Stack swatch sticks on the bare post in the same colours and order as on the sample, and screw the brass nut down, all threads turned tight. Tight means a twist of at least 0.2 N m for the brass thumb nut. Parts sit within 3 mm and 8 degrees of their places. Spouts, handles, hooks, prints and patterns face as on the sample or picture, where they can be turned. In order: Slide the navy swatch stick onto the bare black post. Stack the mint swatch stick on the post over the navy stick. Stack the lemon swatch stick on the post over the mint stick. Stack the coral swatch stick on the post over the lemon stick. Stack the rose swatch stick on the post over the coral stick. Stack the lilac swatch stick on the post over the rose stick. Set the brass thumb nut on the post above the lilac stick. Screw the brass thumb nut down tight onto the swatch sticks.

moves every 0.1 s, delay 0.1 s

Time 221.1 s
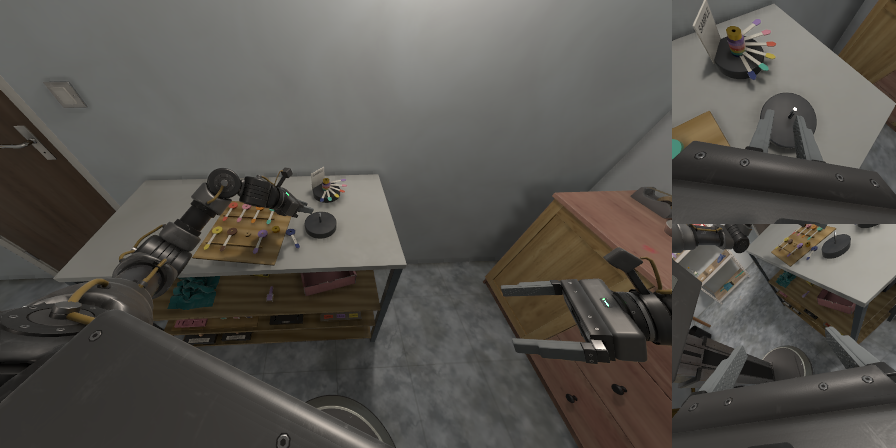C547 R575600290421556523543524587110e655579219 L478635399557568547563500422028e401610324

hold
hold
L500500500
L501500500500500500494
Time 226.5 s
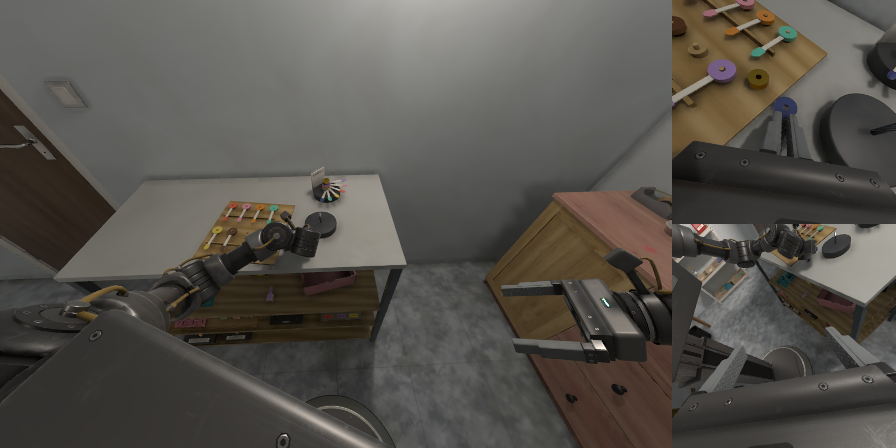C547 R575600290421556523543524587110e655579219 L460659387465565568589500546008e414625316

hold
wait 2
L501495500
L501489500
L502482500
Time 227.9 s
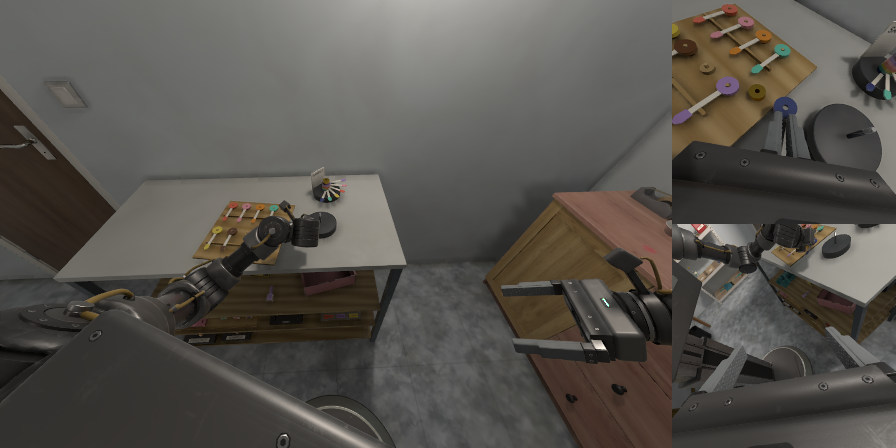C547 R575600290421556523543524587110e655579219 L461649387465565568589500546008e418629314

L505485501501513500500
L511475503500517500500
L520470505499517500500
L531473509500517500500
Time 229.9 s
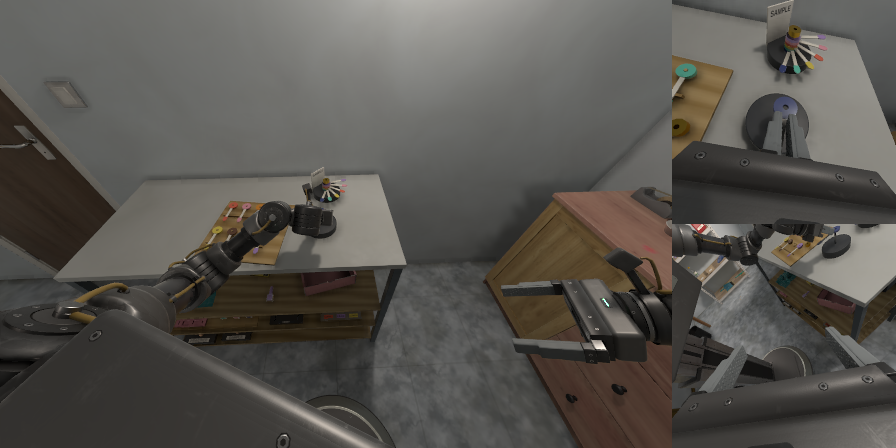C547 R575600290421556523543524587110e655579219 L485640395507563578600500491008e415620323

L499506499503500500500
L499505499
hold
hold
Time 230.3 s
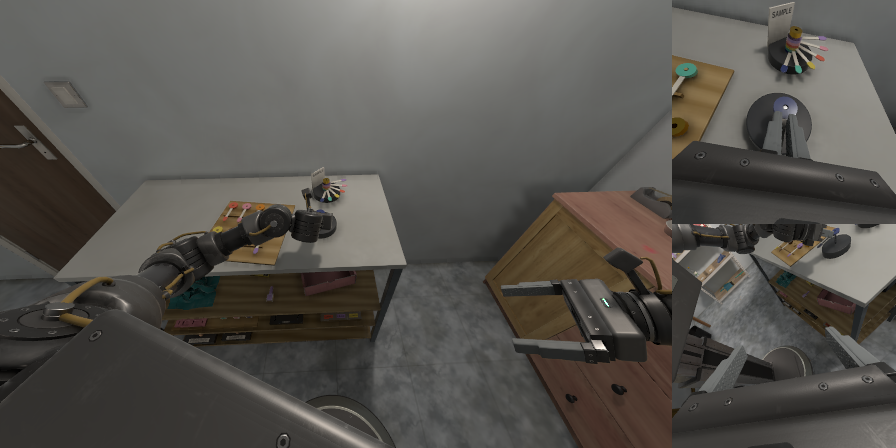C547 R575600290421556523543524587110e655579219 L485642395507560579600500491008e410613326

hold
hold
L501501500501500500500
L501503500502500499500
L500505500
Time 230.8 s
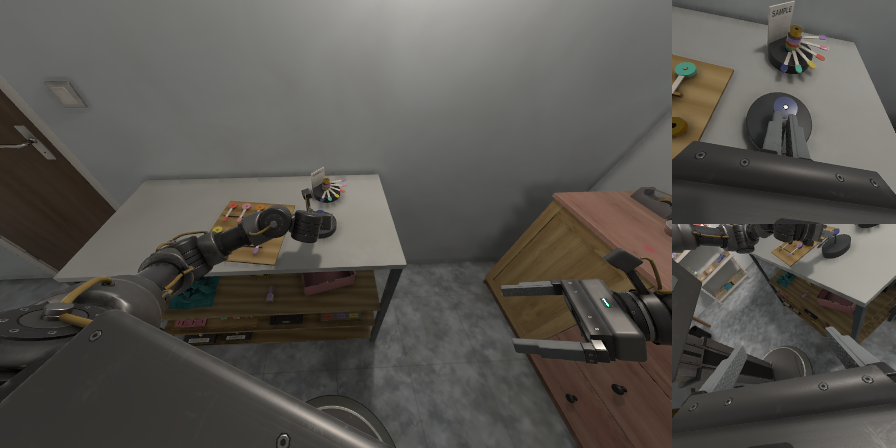C547 R575600290421556523543524587110e655579219 L485642395507560580600500491008e409611328

L499506499501501500500
L499506499
L499506500500500500500
L500500500500500500500
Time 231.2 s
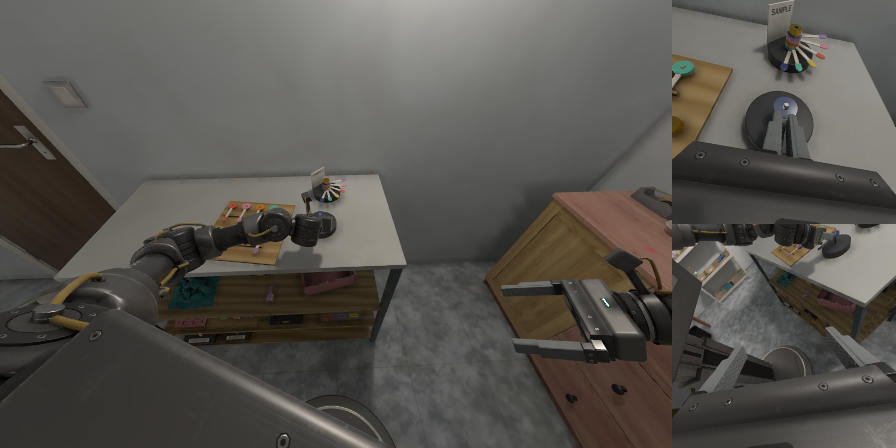C547 R575600290421556523543524587110e655579219 L485644395508559581600500490008e407607330

L500497499
hold
hold
hold
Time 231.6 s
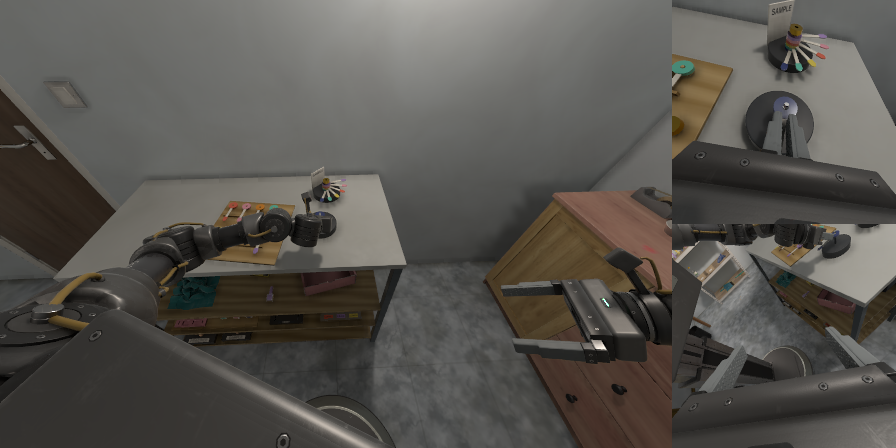C547 R575600290421556523543524587110e655579219 L485644394508558581600500490008e407607330

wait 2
L504501499501500499500
L505502499504500499500
L501504499505500499500
L500499500499500500500
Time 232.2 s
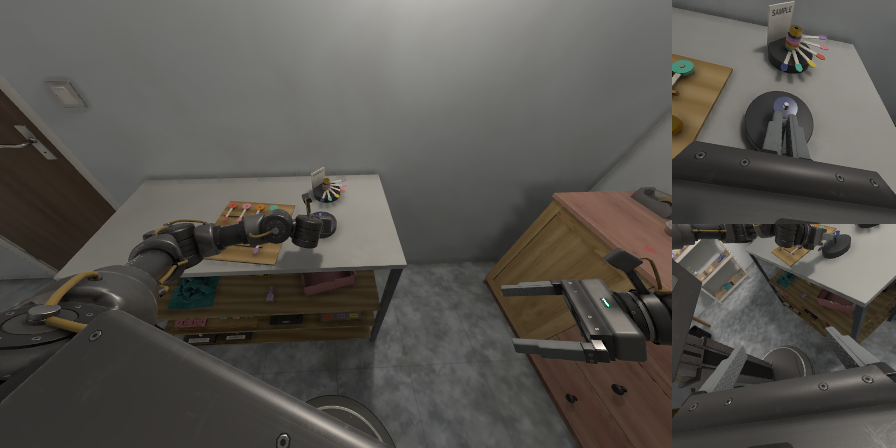C547 R575600290421556523543524587110e656579219 L486644395507556583600500491008e407600334

hold
hold
hold
L500500500500501500500
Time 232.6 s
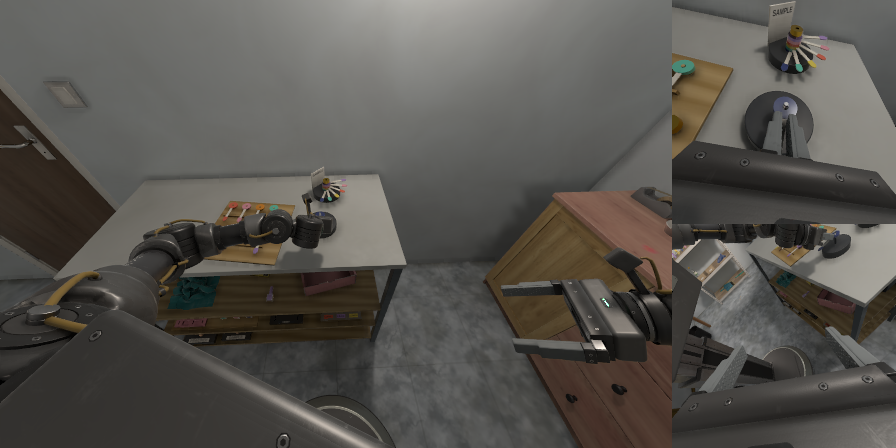C547 R575600290421556523543524587110e655579219 L485644395507557582600500491008e407605331

hold
hold
L500502500498500500500
L500504500497501500500
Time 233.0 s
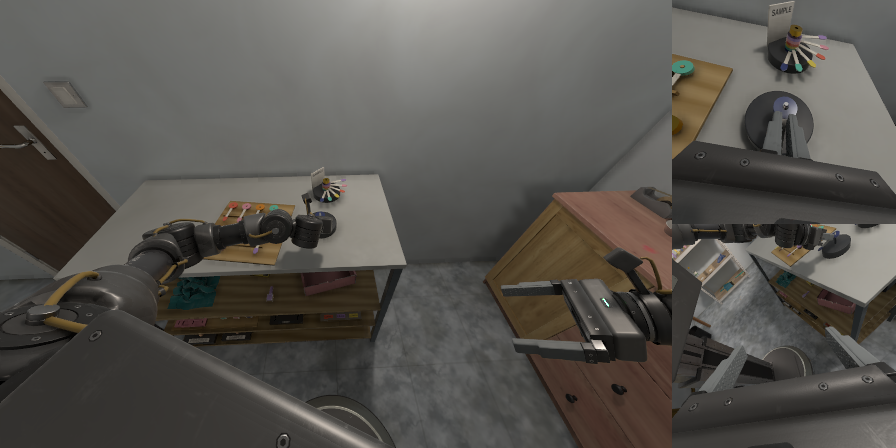C547 R575600290421556523543524587110e655579219 L485644395507558581600500491008e407606331

L499506500
L499505500498500500500
L499505500498500500500
L500505500497500500500
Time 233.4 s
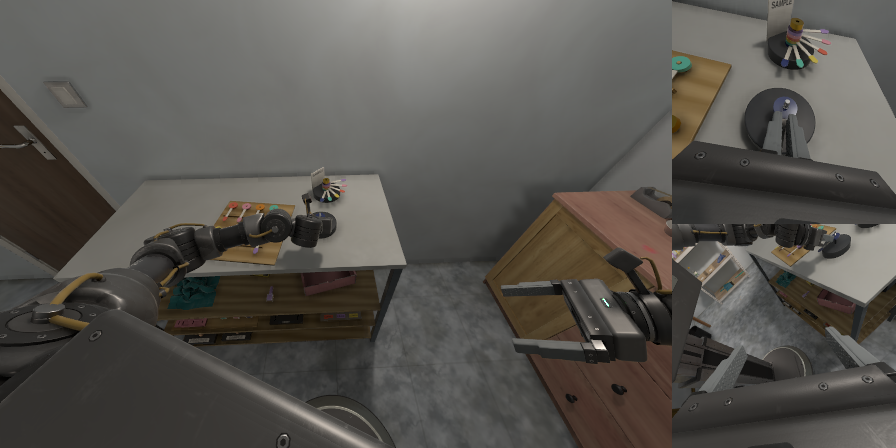C547 R575600290421556523543524587110e655579219 L485646395508560579600500490008e408609329

L500505500497500501500
L500505500
L500505500498500500500
L500505501498500500500
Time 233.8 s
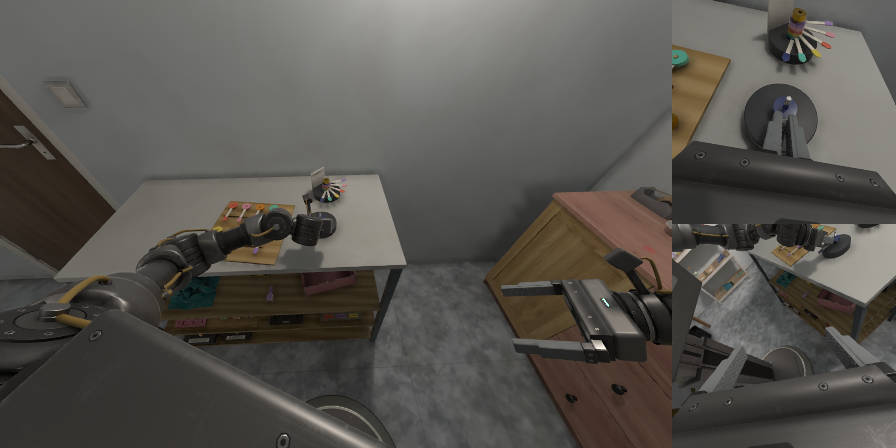C547 R575600290421556523543524587110e655579219 L485648395507563577600500490008e409612327

L500506500
L500506500
L500506500
L500504500500500500522
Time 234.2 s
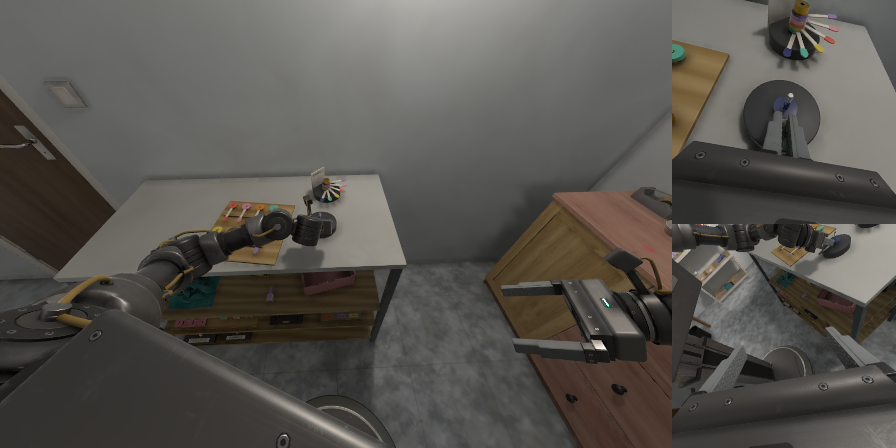C547 R575600290421556523543524587110e655579219 L485651395507564576600500490008e410612327

hold
hold
L500500500
hold
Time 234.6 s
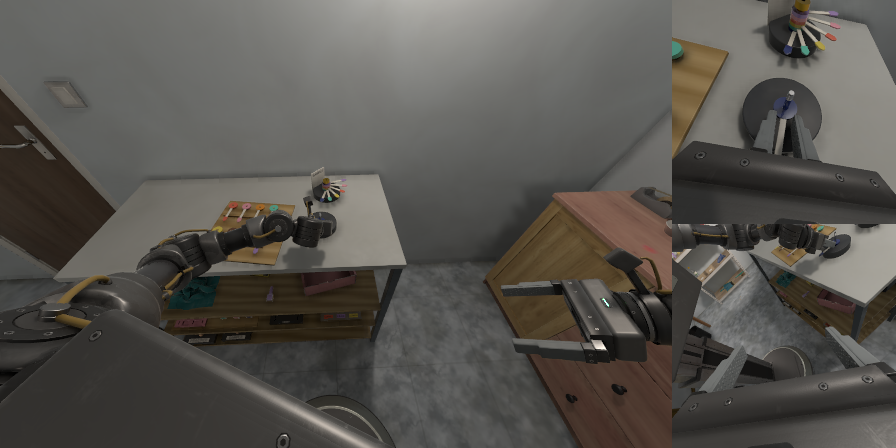C547 R575600290421556523543524587110e655579219 L485651395507564576600500490030e410612328

hold
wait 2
L500492500500501500519
L499482500
L496469503500504500500
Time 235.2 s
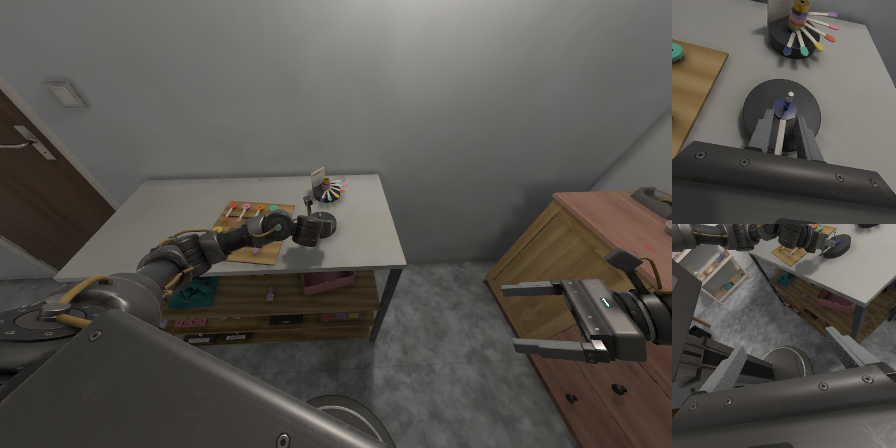C547 R575600290421556523543524587110e655579219 L485648395508564576599500489034e410613327

L489464506500506500500
L472470516501507500500e485500493
L457484523501507499500e462484494
L447498529501508500500e448475492
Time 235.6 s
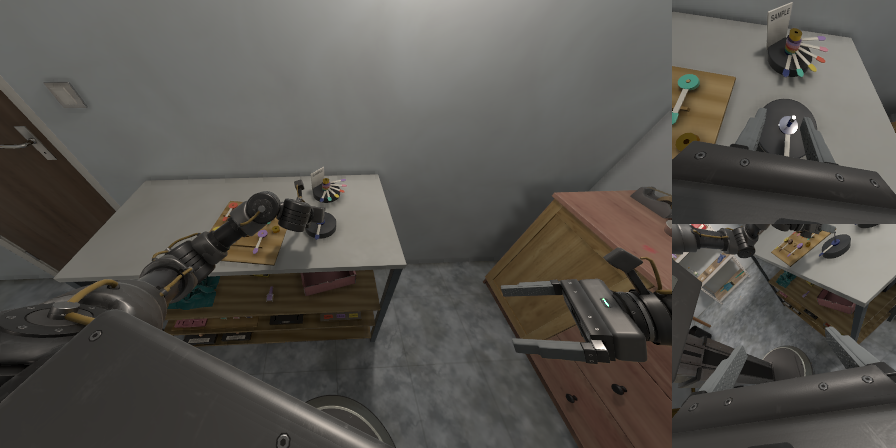C547 R575601290420556523542524587110e655579219 L475638400515564575598500481049e405614324

L446506530501508500500
L447510529501508500500
L448511528501508499500
L450512528501508499500
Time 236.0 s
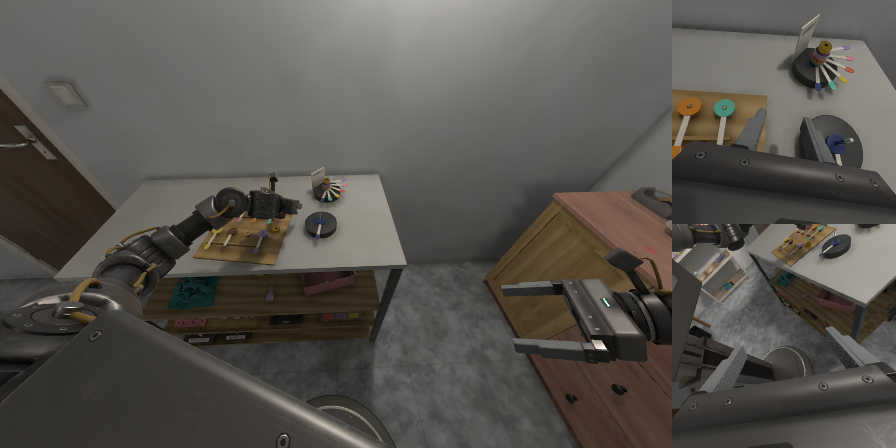C547 R575600290421556523543524587110e655579219 L455641411523563574595500470049e389605319

L453514526501508499500
L461515522501508500500
L469515517501507500500
L481514510501506500500
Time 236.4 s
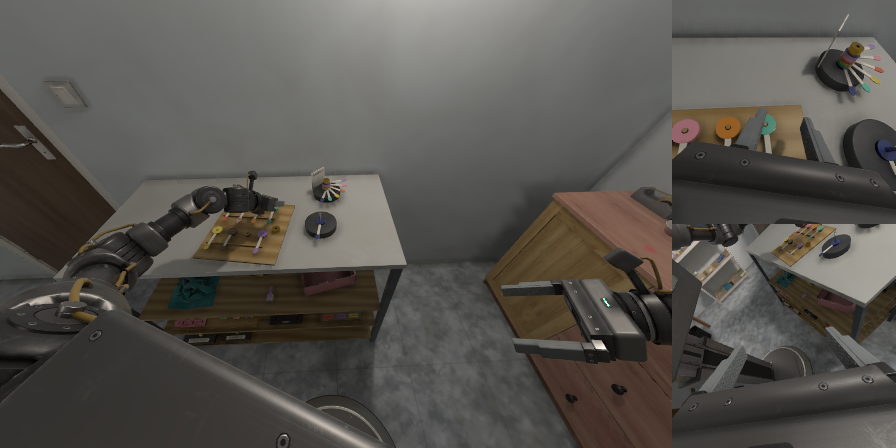C547 R575600290421556523543524587110e655579219 L439647420531563572592500460049e383601317

L491511505501504500500
L497508501
hold
hold
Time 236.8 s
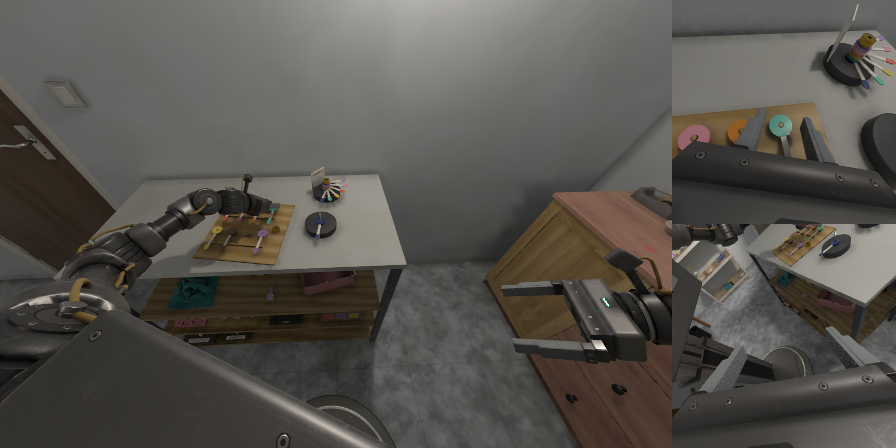C547 R575600290421556523543524587110e655579219 L436650422534562571590500457049e383601317

hold
L501506502500500500495
L502512504
L502514504500501500500
L500511502
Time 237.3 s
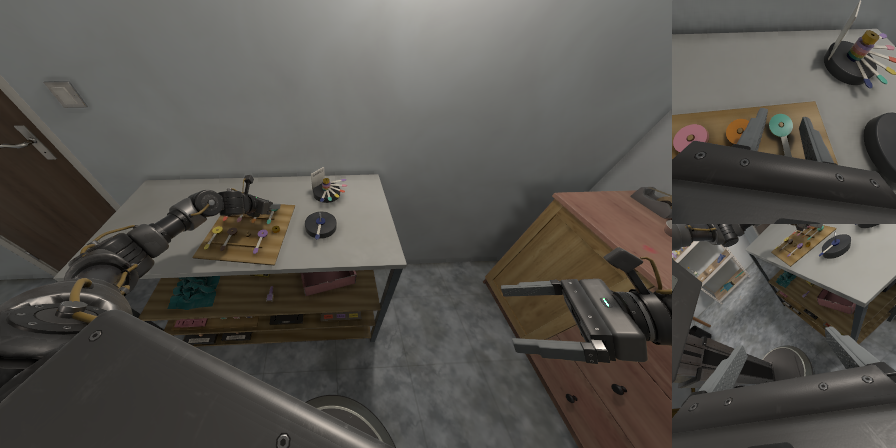C547 R575600290421556523543524587110e655579219 L437653423534562571590500457044e385603318

L500506500
hold
hold
L500500500500500500494
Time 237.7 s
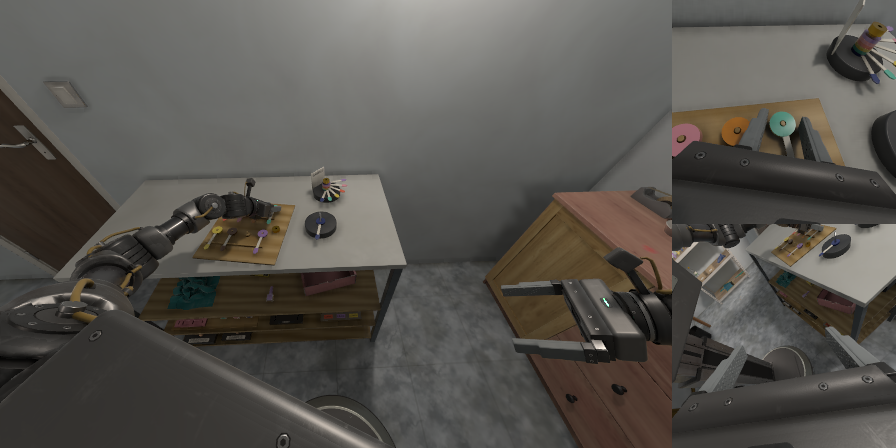C547 R575600290421556523543524587110e655579219 L437655423534562571590500456044e385604318

hold
hold
L500500500500500500494
hold
